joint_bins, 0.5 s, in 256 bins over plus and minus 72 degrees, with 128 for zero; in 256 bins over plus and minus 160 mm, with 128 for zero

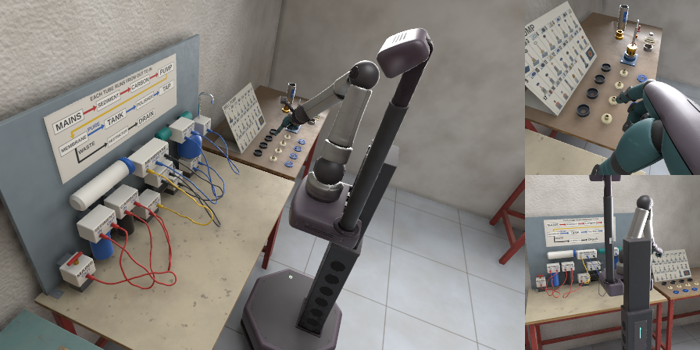R joints 94 19 45 127 59 -16 -20, 356 -361 329, 50 0 -87, -1 -100 0, 72, tips 15 -12 123, 15 106 123, 6 44 74, -10 40 66, -22 39 60. Torso joints 779. Base. Camera 44 1063 1161, 19 -76 -62, -93 -35 14

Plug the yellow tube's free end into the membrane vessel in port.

128 128 128 128 128 128 128 192 128 128 128 128 128 128 128 128 128 128 128 128 128 128 128 128 128 128 128
